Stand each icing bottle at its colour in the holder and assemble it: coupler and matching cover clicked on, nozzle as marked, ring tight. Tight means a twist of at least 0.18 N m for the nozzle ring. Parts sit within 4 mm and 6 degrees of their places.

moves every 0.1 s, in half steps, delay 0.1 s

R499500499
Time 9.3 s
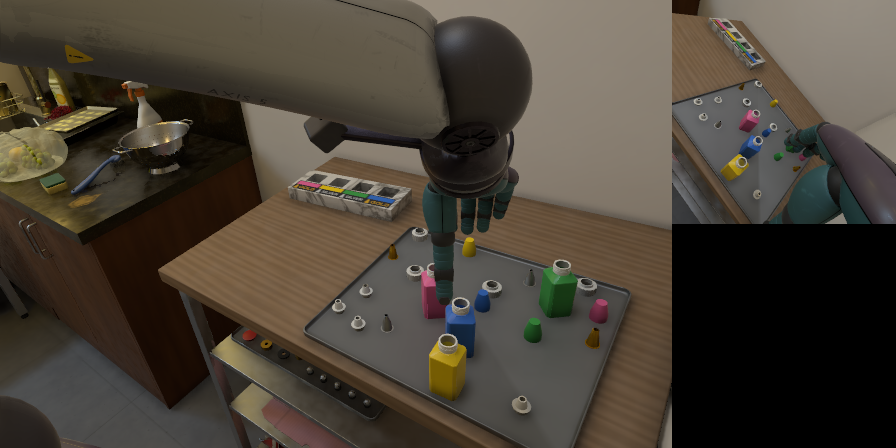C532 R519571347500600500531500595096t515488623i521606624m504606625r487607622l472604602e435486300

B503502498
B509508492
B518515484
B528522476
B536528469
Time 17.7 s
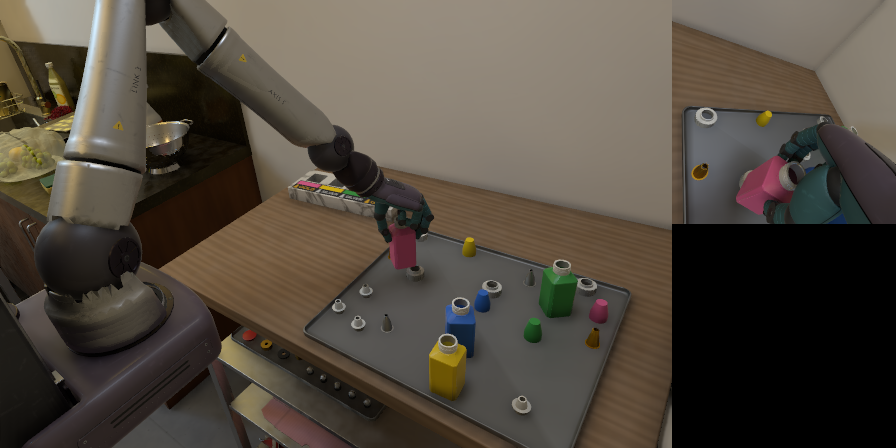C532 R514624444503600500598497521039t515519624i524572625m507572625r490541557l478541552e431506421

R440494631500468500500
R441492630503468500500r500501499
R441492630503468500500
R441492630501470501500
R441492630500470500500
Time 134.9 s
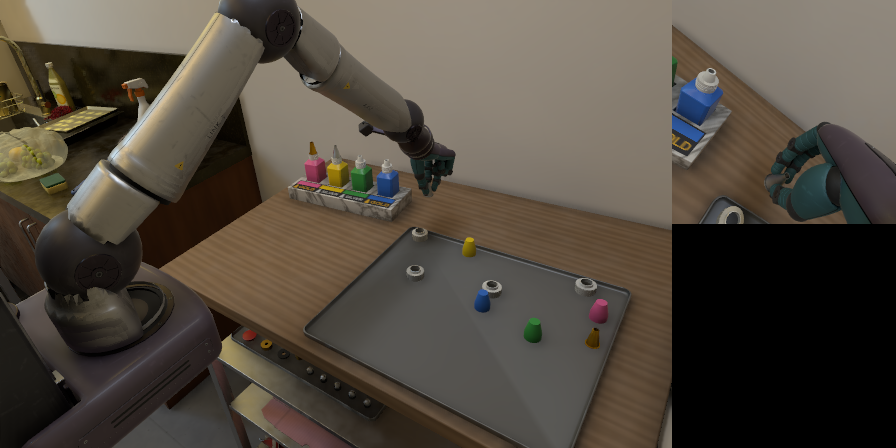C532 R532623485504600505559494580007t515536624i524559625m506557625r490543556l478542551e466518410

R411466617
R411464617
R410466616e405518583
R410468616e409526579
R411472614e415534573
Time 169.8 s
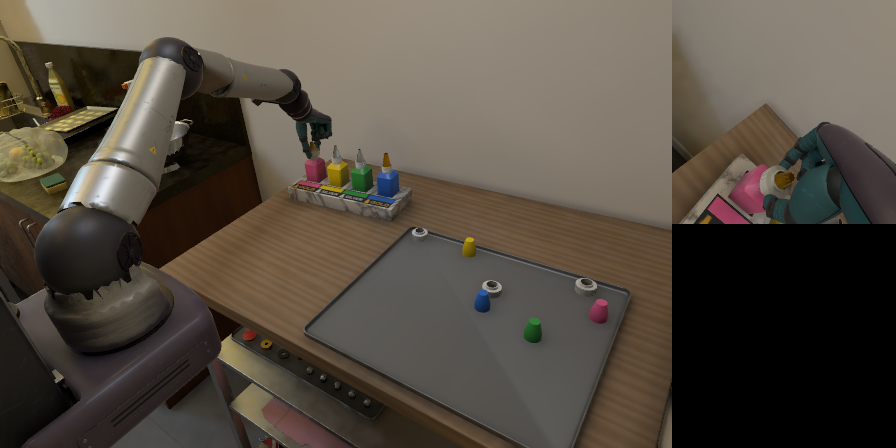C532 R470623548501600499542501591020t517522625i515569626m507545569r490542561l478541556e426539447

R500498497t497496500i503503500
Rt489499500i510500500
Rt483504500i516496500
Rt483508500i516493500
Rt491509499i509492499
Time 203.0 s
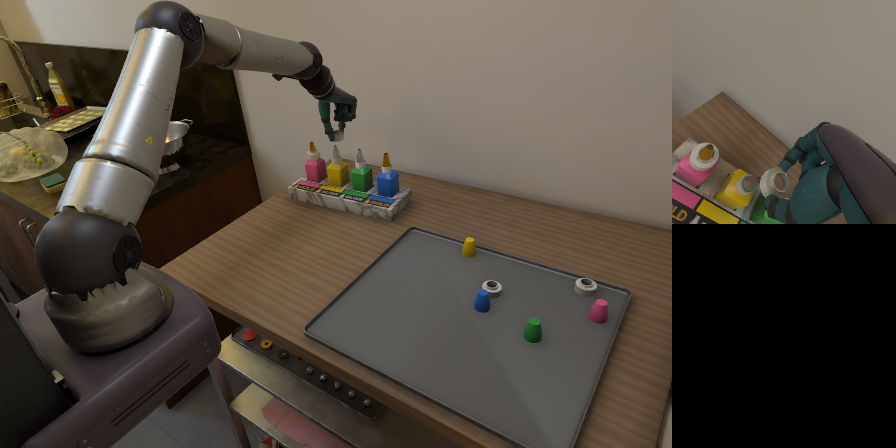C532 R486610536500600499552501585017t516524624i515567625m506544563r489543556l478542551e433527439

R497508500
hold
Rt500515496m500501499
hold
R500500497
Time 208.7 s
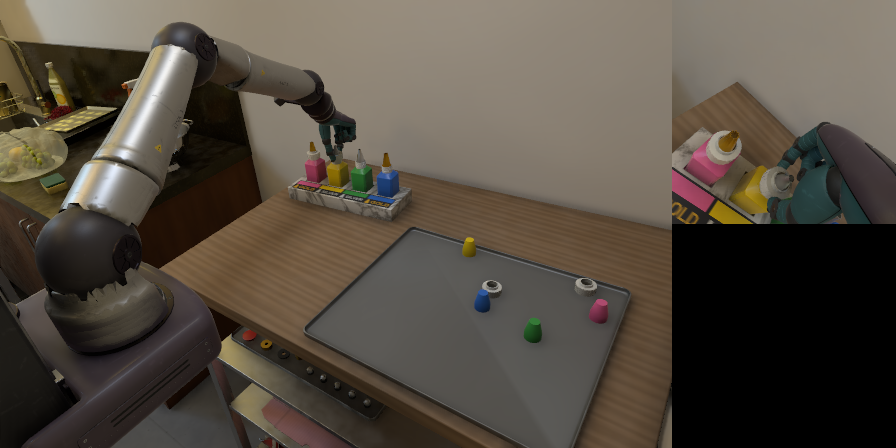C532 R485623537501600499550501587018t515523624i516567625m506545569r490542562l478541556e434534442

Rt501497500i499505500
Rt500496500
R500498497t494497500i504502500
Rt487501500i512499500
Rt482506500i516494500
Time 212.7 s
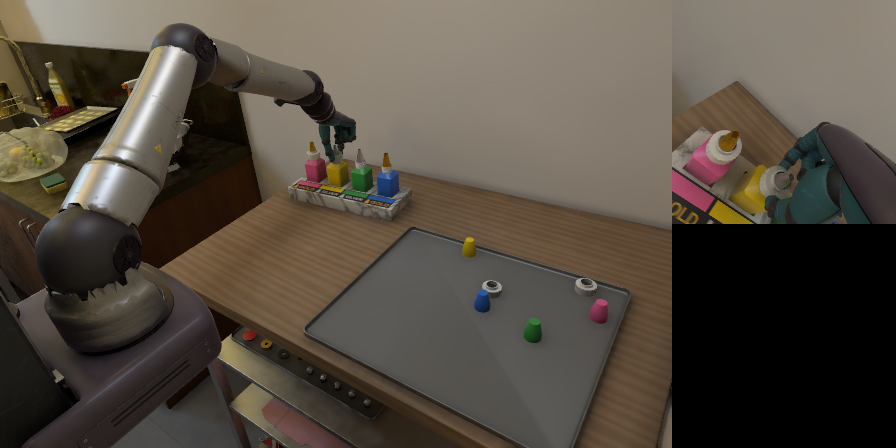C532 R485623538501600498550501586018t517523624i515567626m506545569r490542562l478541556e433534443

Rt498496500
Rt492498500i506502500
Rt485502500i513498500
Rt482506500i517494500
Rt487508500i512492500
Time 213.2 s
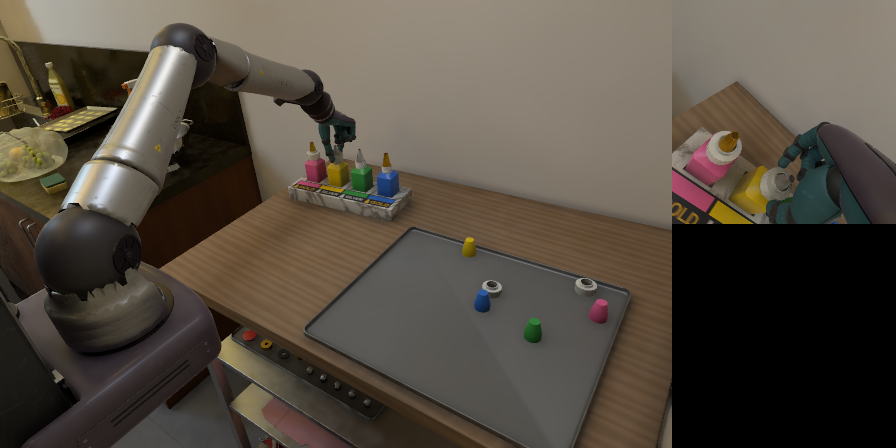C532 R485623538501600498550501586022t506521625i524570626m506545569r490542562l478541556e433534443

Rt496510499i504491499
Rt505513499i496488498
Rt510514499i493487497
Rt512508500i494490497
Ri494490497
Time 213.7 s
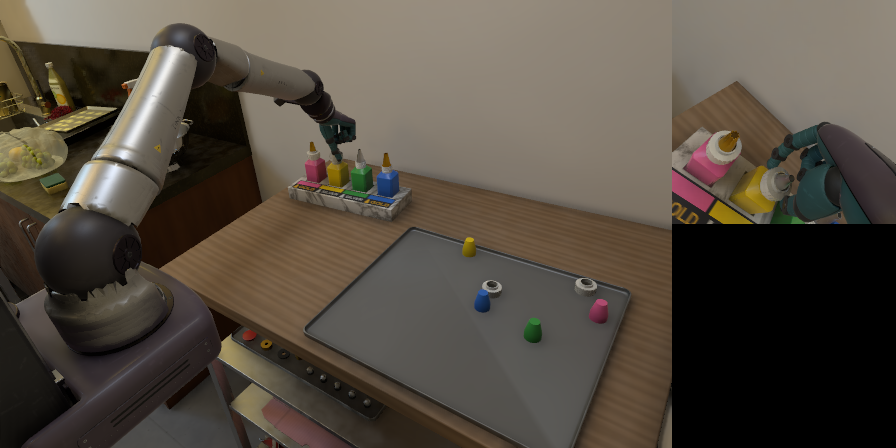C532 R485623538501600498550501586008t499530624i531561626m506545569r490542562l478541556e433534443

Rt512507499i493491496
Rt512508498i492491496
Rt513509498i492490496
Rt513510497i492490496
Rt513512497i493489497
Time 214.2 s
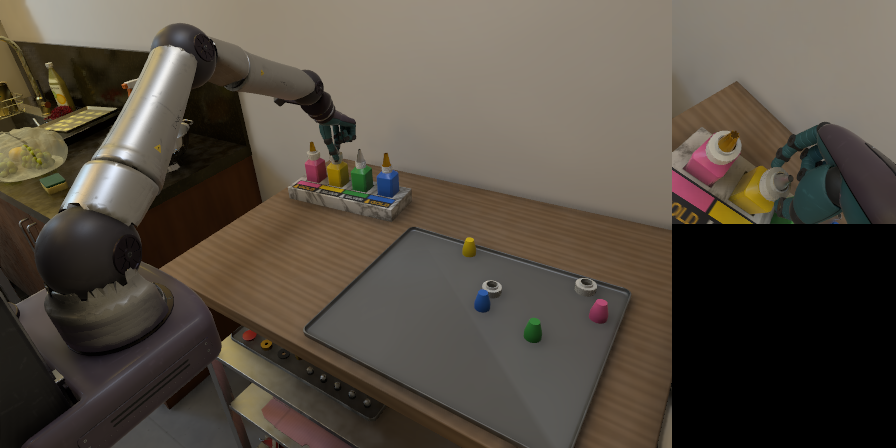C532 R485623538501600498550501586015t506525625i524565626m506545569r490542562l478541556e433534443

Rt511513496i494488496
Rt509514496
R500498497t503500500i498501500
Rt501497500i499504500
Rt499496500i499505500
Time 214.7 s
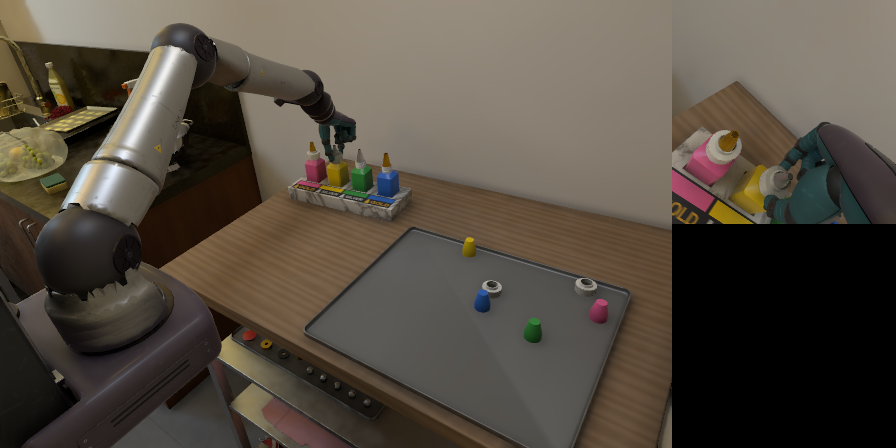C532 R485623538501600498550501586019t517522625i515568626m506545569r490542562l478541556e433534443

Rt495497500i503503500
Rt488500500i510500500
Rt483505500i516495500
Rt484508500i515492500
Rt492509499i508491499
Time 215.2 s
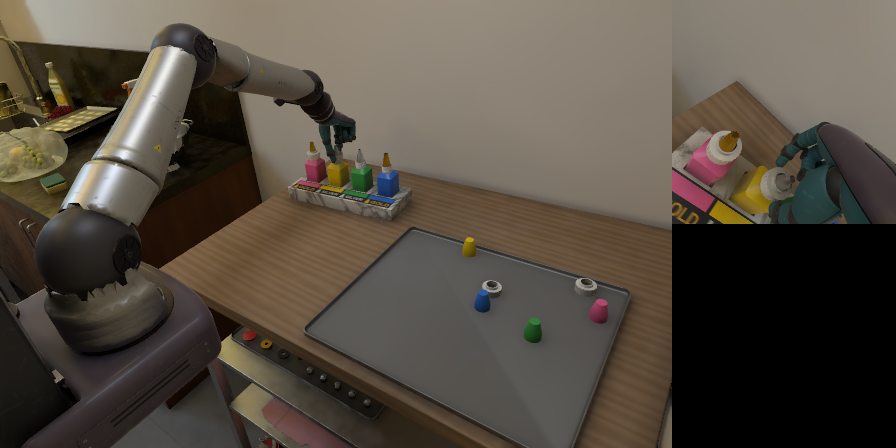C532 R485623538501600498550501586020t502522625i528569626m506545569r490542562l478541556e433534443

Rt502511499i499489498
Rt509513499i494487497
Rt511509500i493490498
Rt511508500i493490497
Rt511508499
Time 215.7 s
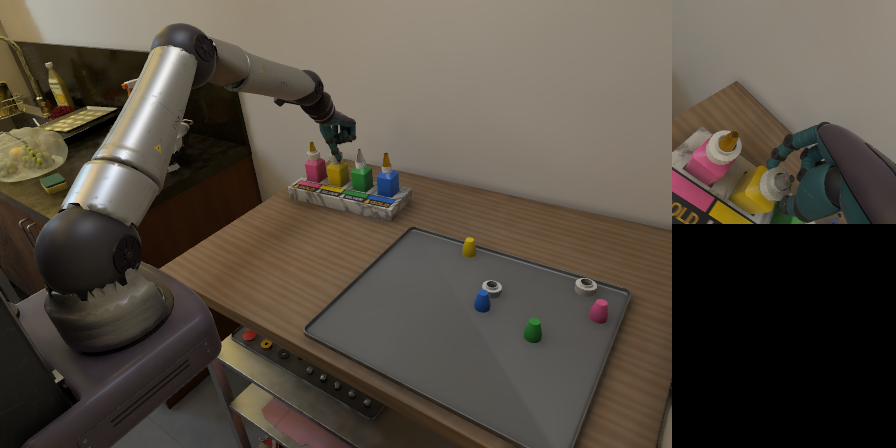C532 R485623538501600498550501586009t500530624i531562626m506545569r490542562l478541556e433534443

Rt512508498i493491496
Rt513509498i492491496
Rt513510497i491491496
Rt513511497i492489496
Rt512512497i494488497
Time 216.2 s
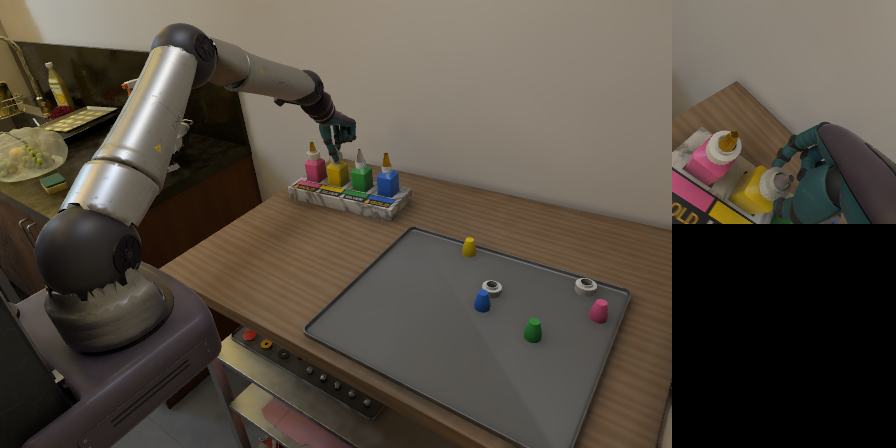C532 R485623538501600498550501586016t507525624i522566626m506545569r490542562l478541556e433534443

Rt510513497i496488497
Rt505500500i497500500
Rt502498500i498502500
R500498497t501496499i499504499
R500500497t499497499i501504499
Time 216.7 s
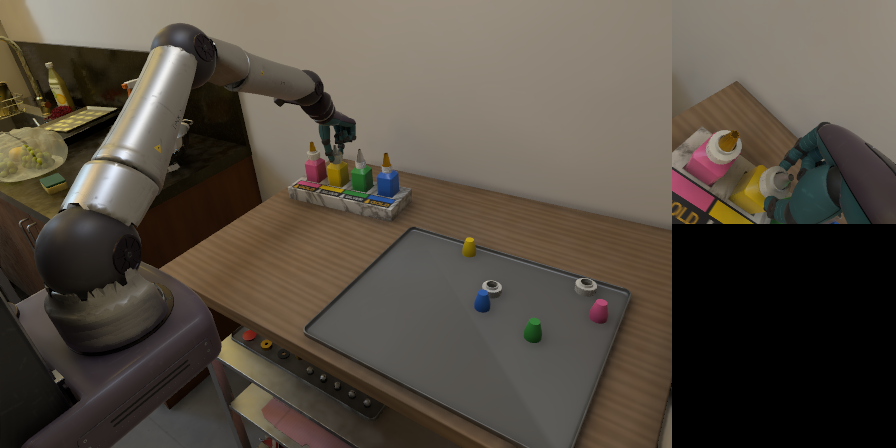C532 R485623538501600498550501586021t516521625i515569626m506545569r490542562l478541556e433534443

Rt492499500i508502500
Rt484503500i514497500
Rt482507500i516493500
Rt488509500i511492500
Rt498510500i502490499
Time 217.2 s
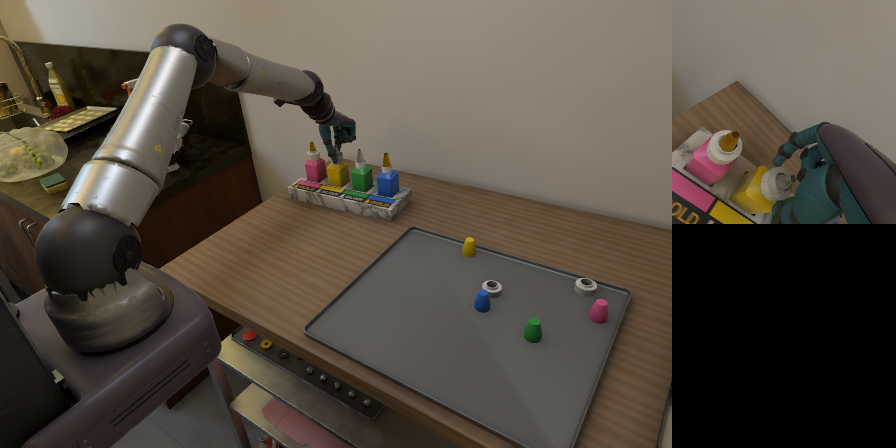C532 R485623538501600498550501586018t499523624i531567625m506545569r490542562l478541556e433534443

Rt507513500i495488498
Rt510513499i493487497
Rt511509499i494490497
Rt511508499i494491497
Rt512508499i493491497
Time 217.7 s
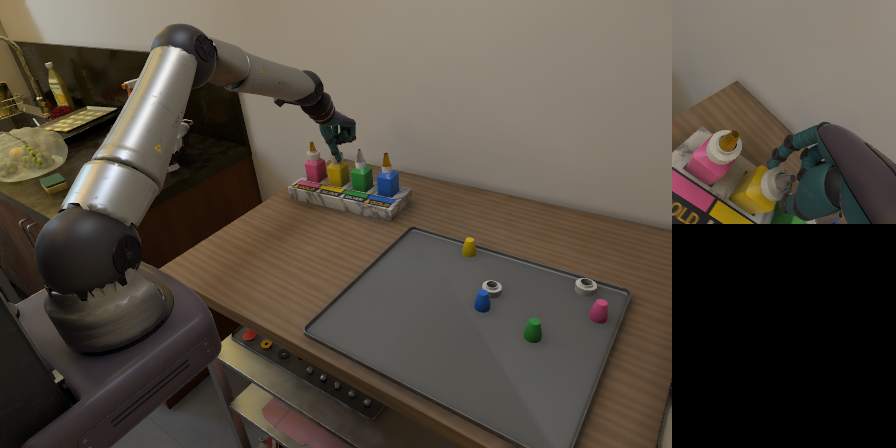C532 R485623538501600498550501586009t500529624i530561626m506545569r490542562l478541556e433534443

Rt512508498i492491496
Rt513509498i492491496
Rt514511497i492490496
Rt513512496i493489496
Rt511514496i494488496
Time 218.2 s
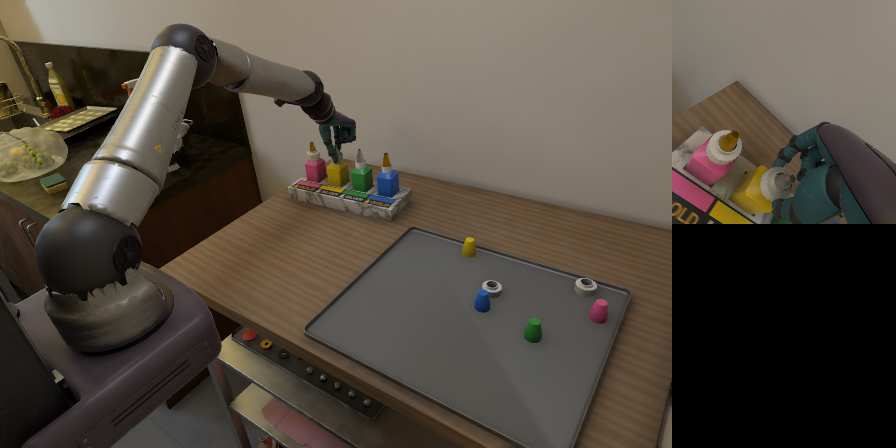C532 R485623538501600498550501586017t509524625i521566626m506545569r490542562l478541556e433534443

Rt509514497
Rt503500500i498502500
Rt501497499i499505500
Rt500496499
Rt495498500i505502500
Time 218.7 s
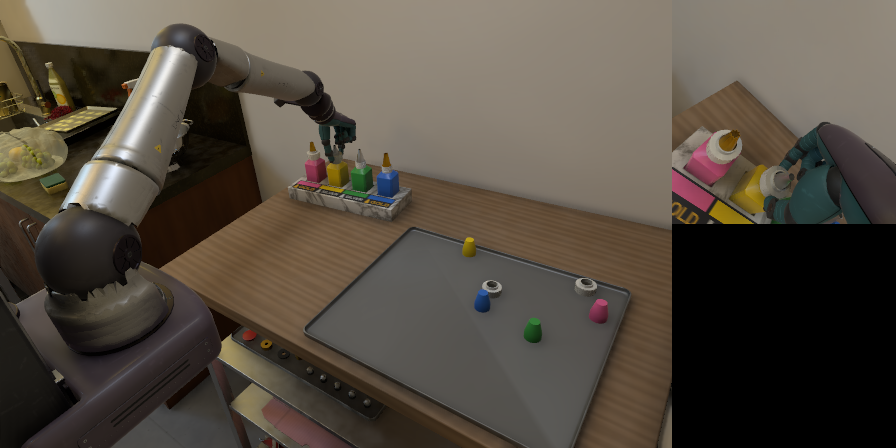C532 R485623538501600498550501586022t516521624i514570625m506545569r490542562l478541556e433534443

Rt487501500i512499500
Rt482506500i517494500
Rt484508500i514493500
Rt494509500i506491499
Rt504512500i497489498
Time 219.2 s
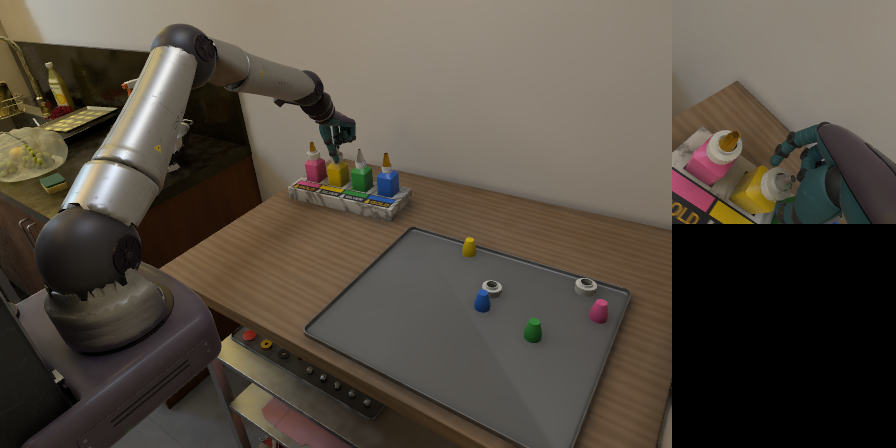C532 R485623538501600498550501586015t497525624i533566625m506545569r490542562l478541556e433534443

Rt510514499i493487497
Rt511509500
Ri494491497
Rt511507499i493491497
Rt512508498i492491496
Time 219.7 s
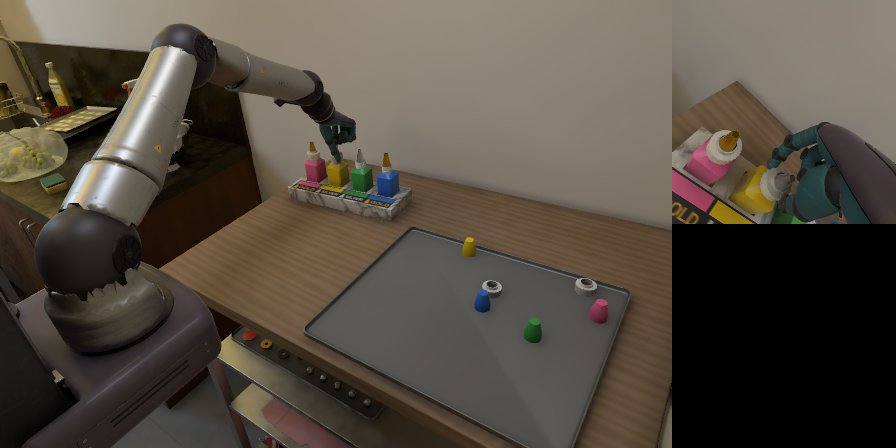C532 R485623538501600498550501586009t501529625i530562625m506545569r490542562l478541556e433534443

Rt513509497i492491496
Rt513510497i492491496
Rt513512497i493490497
Rt512513497i494489497
Rt510514497i496488497
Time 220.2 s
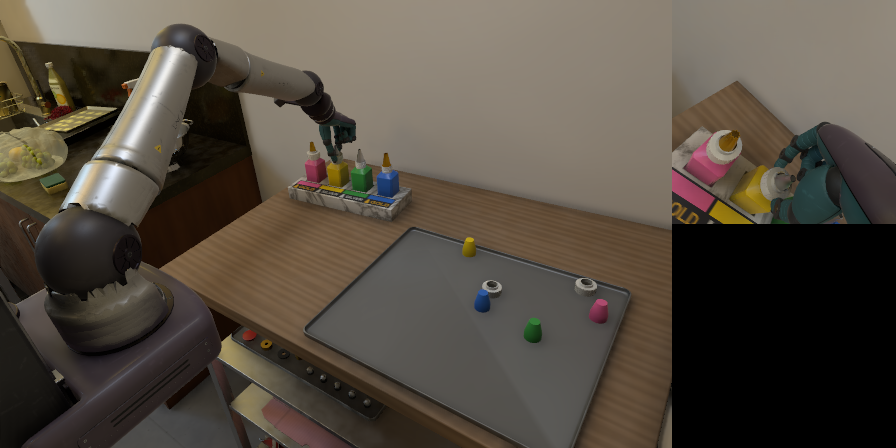C532 R485623538501600498550501586018t511523625i519567626m506545569r490542562l478541556e433534443

Rt504500500i496500500
R500498497t502498499i498503500
Rt501496499i499504500
Rt498497499i503503499
Rt490500500i509501500
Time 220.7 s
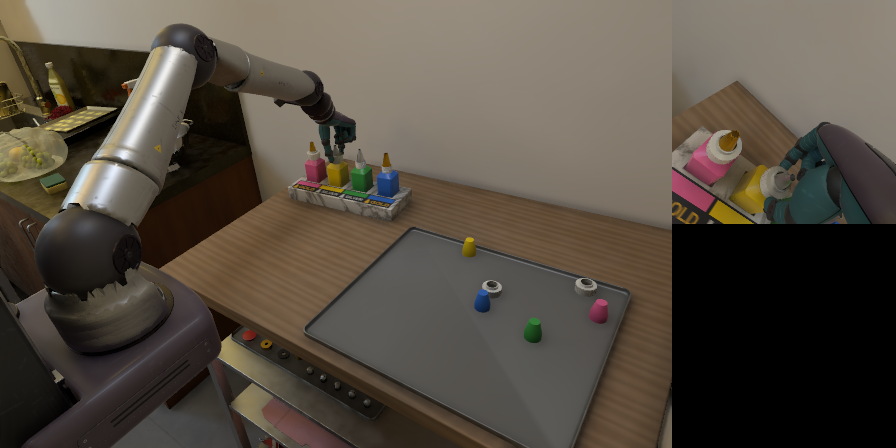C532 R485623538501600498550501586023t516520624i514571626m506545569r490542562l478541556e433534443

Rt483504500i515496500
Rt483508500i516493500
Rt490509500i509492500
Rt500511500i500490499
Rt508513499i494487497
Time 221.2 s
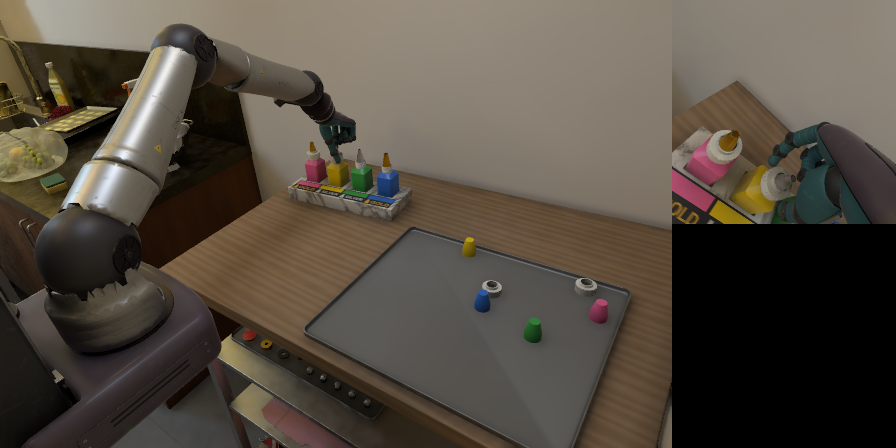C532 R485623538501600498550501586013t497527624i533564626m506545569r490542562l478541556e433534443

Rt510513499i493487497
Rt511508500i494490497
Ri494491497
Rt512507499i493491496
Rt513508498i492491496
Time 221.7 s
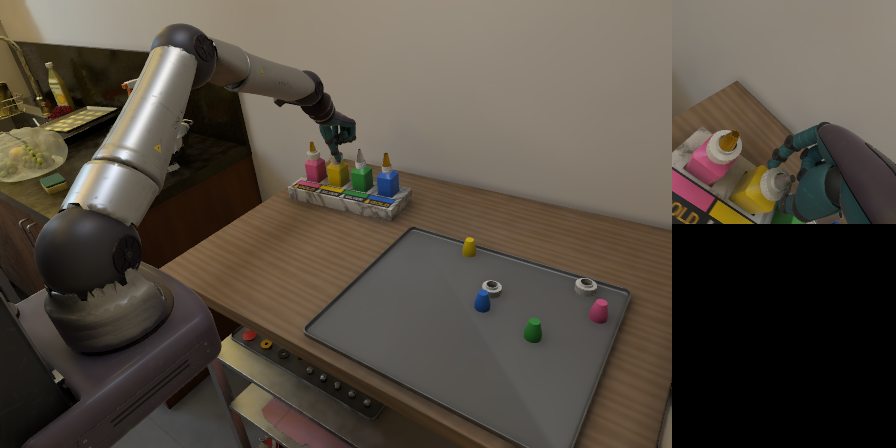C532 R485623538501600498550501586010t501529625i529562626m506545569r490542562l478541556e433534443

Rt513509497i491491496
Rt513510497i492490496
Rt512512496i493489496
R500498497t511513496
hold
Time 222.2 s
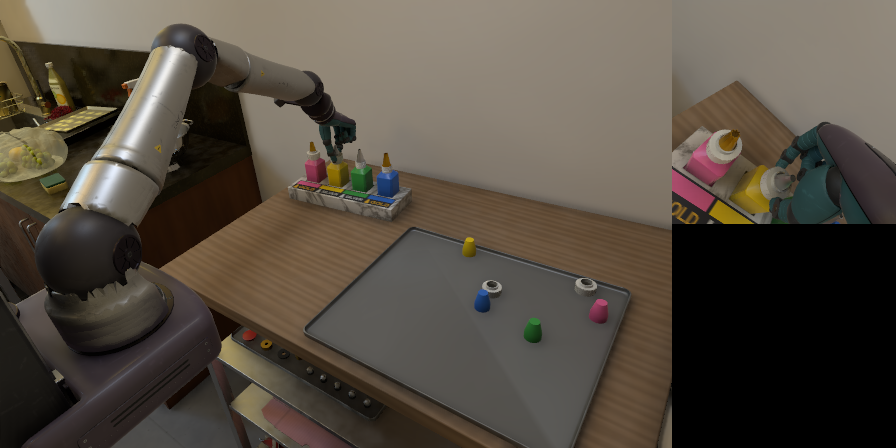C532 R485623537501600498550501586018t512523624i517567625m506545569r490542562l478541556e433534443

Rt503499500i498502500
Rt501496500i499505500
Rt499496500
Rt493498500i506502500
R501500496t486502500i513498500
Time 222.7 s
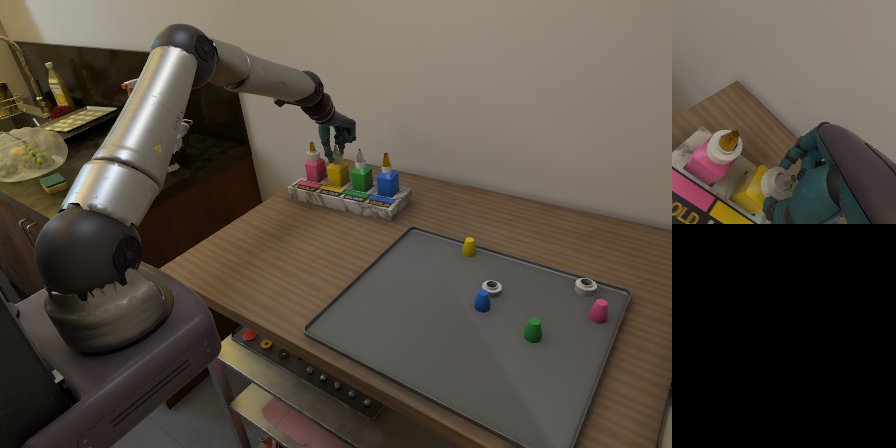C532 R485623538501600498550501586024t516520624i515571625m506545569r490542562l478541556e433534443

Rt482507500i517494500
Rt487509500i513492500
Rt496510500i504491499
Rt505512499i496488498
Rt509513499i492487497
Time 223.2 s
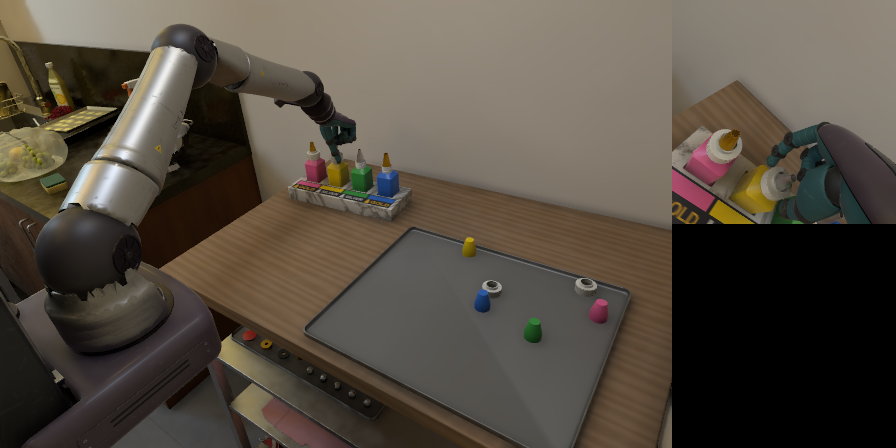C532 R485624537501600498550501586010t498529624i533562625m506545569r490542562l478541556e433534443

Rt511508499i493490497
hold
Rt511507499i493491496
Rt511508498i492491496
Rt512509498i492491496
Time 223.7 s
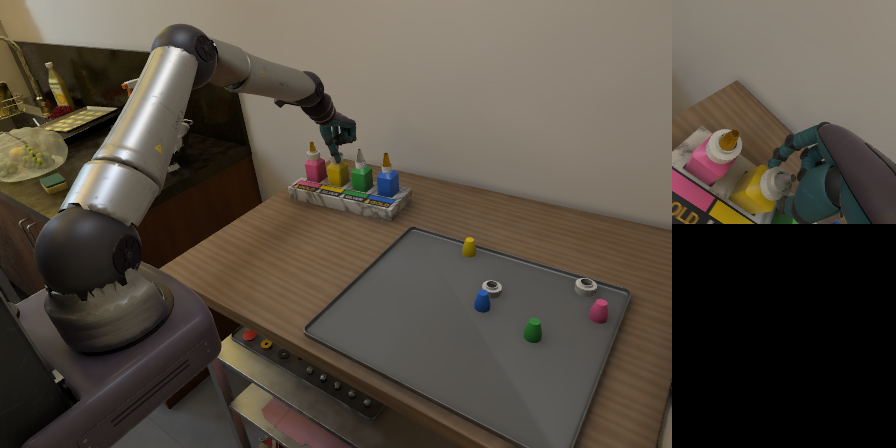C532 R485624538501600498550501586011t503528624i528563626m506545569r490542562l478541556e434534443

Rt512510497i492490496
Rt512511497i493489497
Rt511513497i494488497
Rt509514497
Rt504499500i498501500
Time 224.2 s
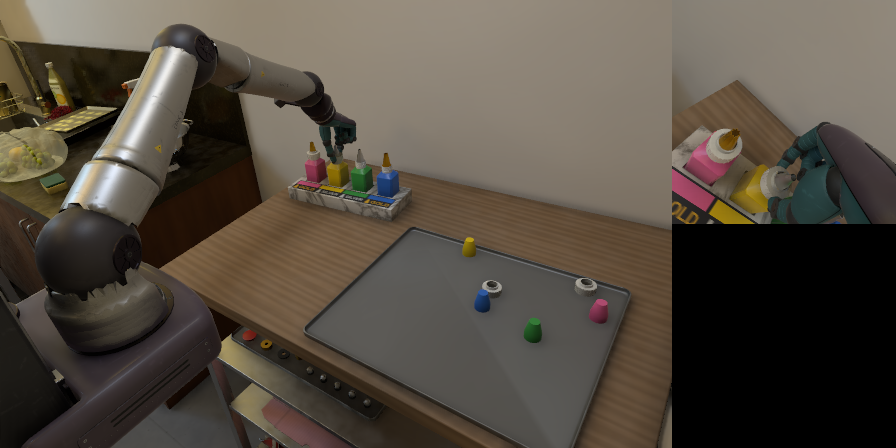C532 R485624537501600498550501586018t514524625i516567626m506545569r490542562l478541556e434534443

Rt501496500i499504500
Rt500496499i499505499
Rt496497499i503503499
Rt489500500i511500500
Rt483505500i516495500
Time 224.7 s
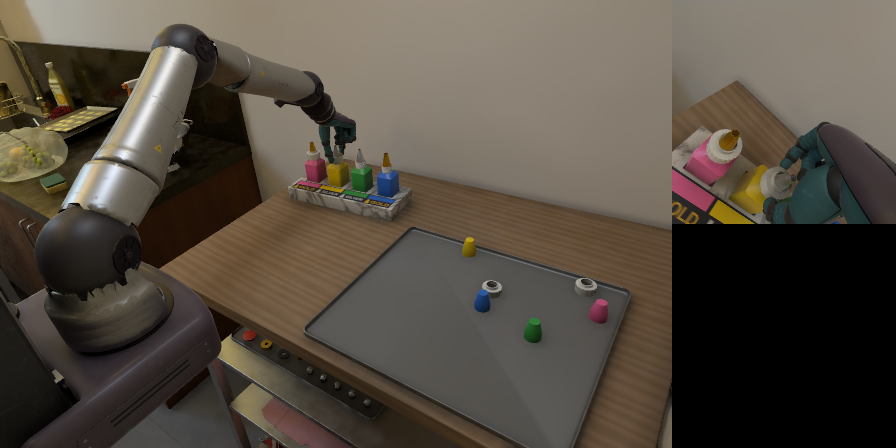C532 R485624537501600498550501586024t514519624i516572625m506545569r490542562l478541556e433534443

Rt483508500i515492500
Rt492509500i508491500
Rt502511500i499489499
Rt509514499i493487497
Rt511509500
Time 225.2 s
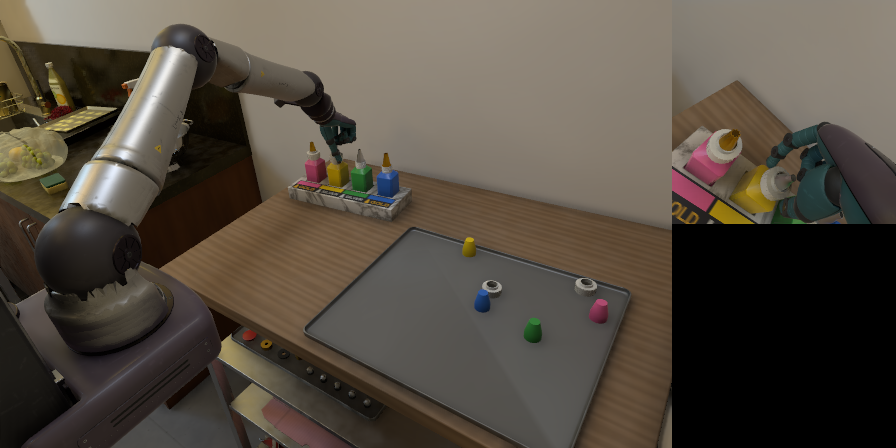C532 R485624537501600498550501586009t498530624i532561625m506545569r490542562l478541556e433534443

Ri493490497
Rt511507499i493490497
Rt511508498i492491496
Rt512509498i492490496
Rt513510497i492490496
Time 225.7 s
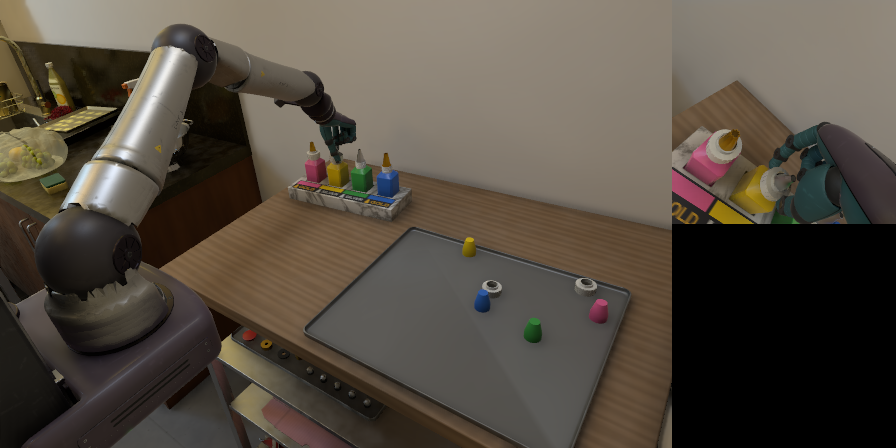C532 R485624538501600498550501586013t504527625i527564626m506545569r490542562l478541556e434534443

Rt513511497i493489496
Rt512512496i494488496
Rt510513496i496488496
Rt504500500i496500500
Rt501498500i498503500
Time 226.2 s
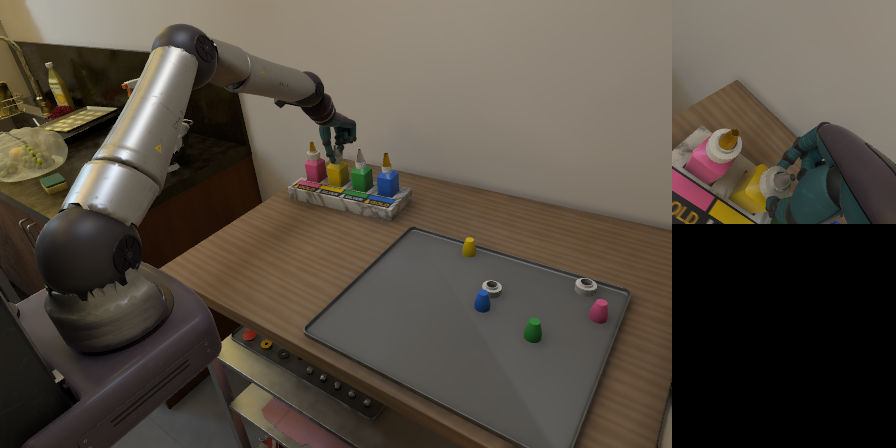C532 R485624537501600498550501586018t516523624i516567625m506545569r490542562l478541556e434534443

Rt500496500i499505500
R500498497t498497500i501503500
Rt491499500i507501500
Rt484503500i514497500
Rt483507500i517493500
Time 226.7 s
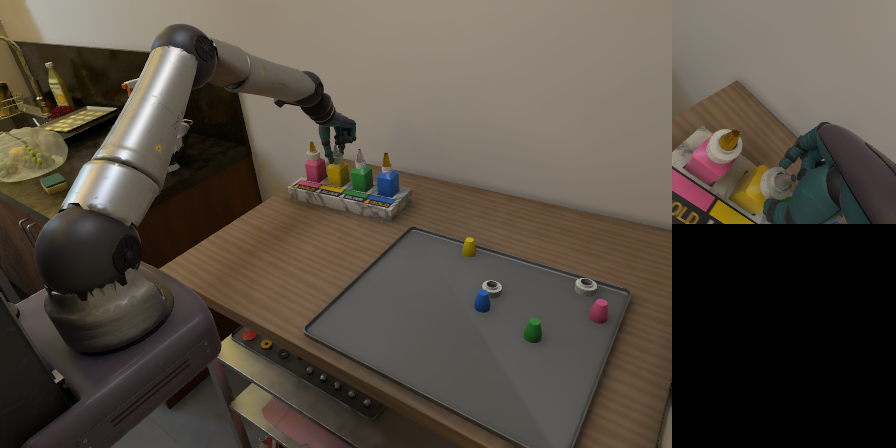C532 R485624537501600498550501586024t511519625i519571626m506545569r490542562l478541556e433534443

Rt489509499i511492499
Rt498510500i502490499
Rt507513499i495488497
Rt510513499i493487497
Rt511508499i494490497
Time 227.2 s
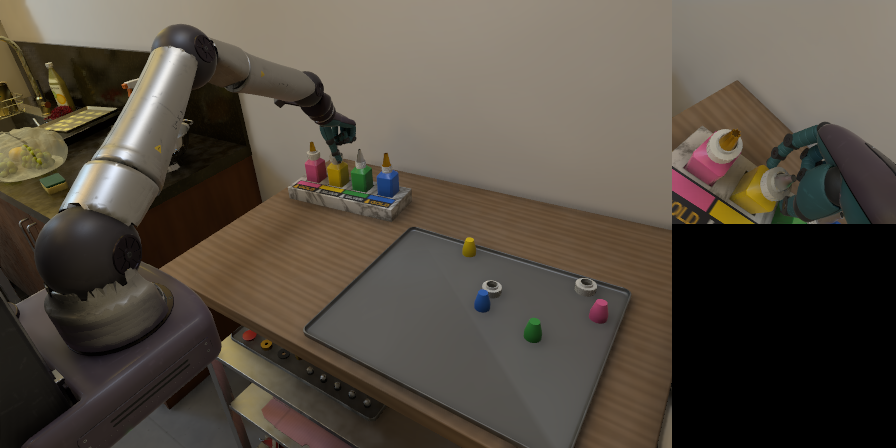C532 R485624537501600498550501586008t499530624i532561625m506545569r490542562l478541556e433534443

Ri493490497
Rt511507499i492491497
Rt512508498i492491496
Rt513509498i492491496
Rt513510497i492490496
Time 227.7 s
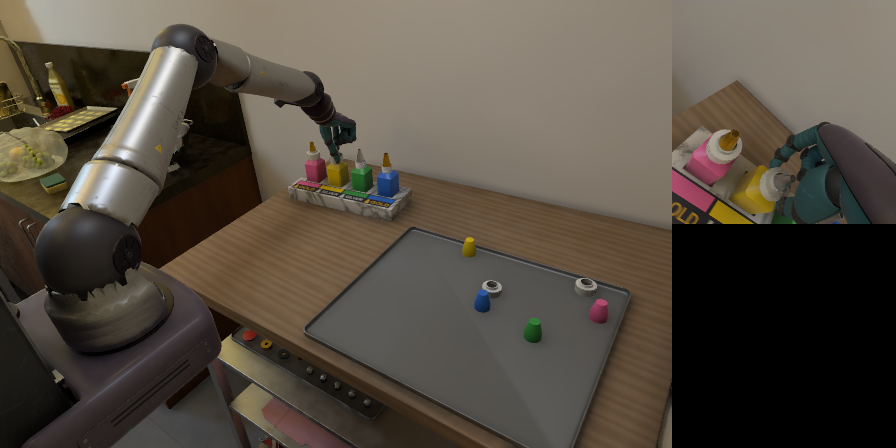C532 R485624538501600498550501586014t504526624i526564626m506545569r490542562l478541556e434534443

Rt513512497i493489496
Rt511513497i494488497
Rt509514497
Rt503499499i498501500
Rt501496500i499504500
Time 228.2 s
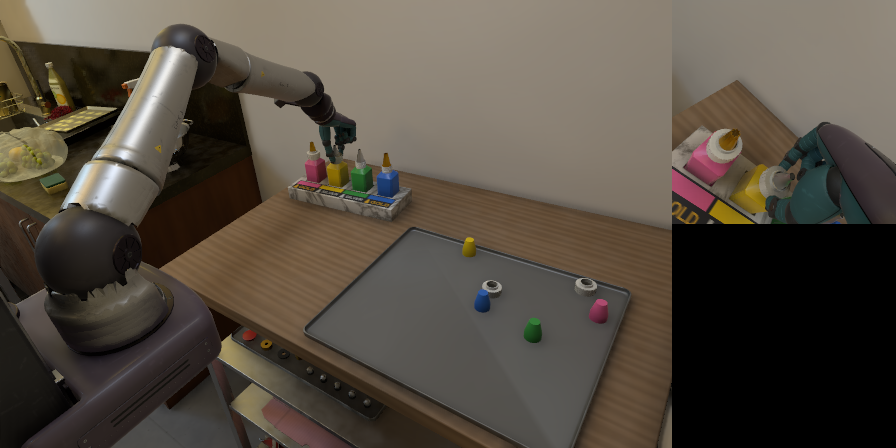C532 R485624537501600498550501586018t516523625i515567626m506545569r490542562l478541556e433534443

Ri500504500
R500498497t494498500i505503500
Rt487501500i512499500
Rt482505500i516495500
Rt485508500i514493500
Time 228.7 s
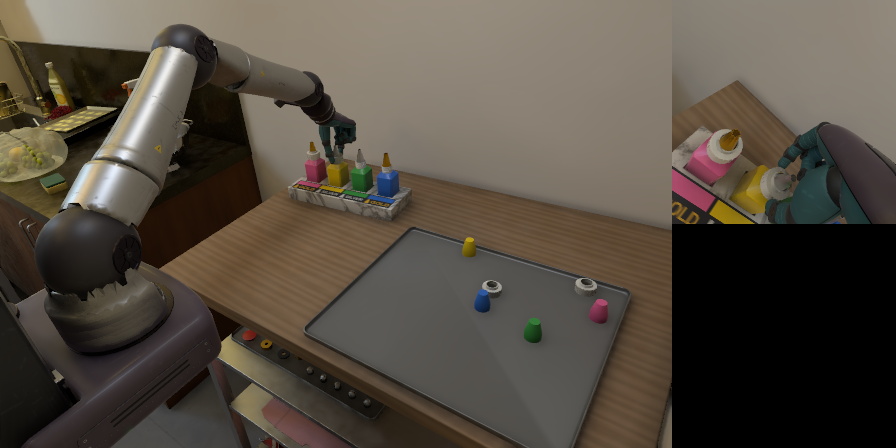C532 R485624537501600498550501586023t507520625i523571626m506545569r490542562l478541556e433534443

Rt494510499i506491499
Rt504512499i498489498
Rt510513499i493486497
Rt511508500i493490497
Rt511508500
